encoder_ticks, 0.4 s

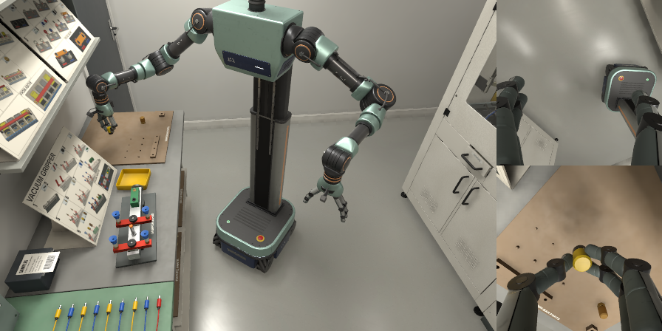R joints 13 46 77 -139 93 -98, 461 -555 135, 0 -5 -100, -2 -100 5, 11, tips 0 -14 145, 12 15 146, -12 14 146. L joints -13 64 100 -118 81 -81, 376 499 141, 0 0 -100, 0 -100 0, 126, tips 0 75 145, 12 -74 147, -12 -74 147. Torso joints 880. Base. Camera 1196 679 1046, -63 -40 -66, -54 84 1
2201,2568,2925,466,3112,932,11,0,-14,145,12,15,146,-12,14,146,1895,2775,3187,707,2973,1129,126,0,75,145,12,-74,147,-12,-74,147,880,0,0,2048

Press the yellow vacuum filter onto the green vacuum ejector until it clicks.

2199,2569,2928,468,3112,934,0,0,9,133,12,-5,138,-12,-4,138,1890,2781,3189,712,2966,1131,126,0,75,145,12,-74,147,-12,-74,147,880,16,35,2156
